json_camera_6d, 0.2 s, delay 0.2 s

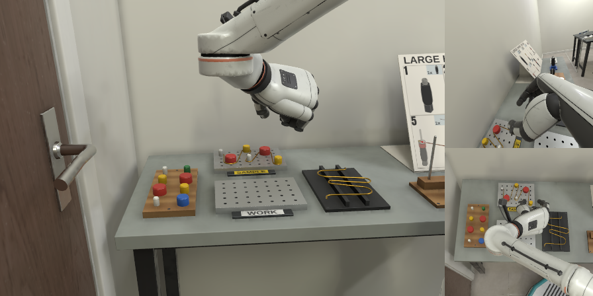R 130 -83 850, -2 37 93, 100 -6 5, 26, tips 22 33 176, 21 98 178, 9 62 105, -14 57 93, -30 56 84. Camera 1196, -3 -94 -33
{"arm": {"position": [0.130, -0.083, 0.850], "rotation": [-0.072, -0.927, 0.367, 0.997, -0.059, 0.048], "gripper": 0.026, "thumb": [0.022, 0.033, 0.176], "index": [0.021, 0.098, 0.178], "middle": [0.009, 0.062, 0.105], "ring": [-0.014, 0.057, 0.093], "little": [-0.030, 0.056, 0.084]}}

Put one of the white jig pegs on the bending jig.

{"arm": {"position": [0.084, -0.063, 0.855], "rotation": [-0.286, -0.865, 0.413, 0.937, -0.163, 0.308], "gripper": 0.025, "thumb": [0.021, 0.033, 0.176], "index": [0.021, 0.100, 0.178], "middle": [0.009, 0.062, 0.106], "ring": [-0.015, 0.057, 0.094], "little": [-0.029, 0.056, 0.084]}}
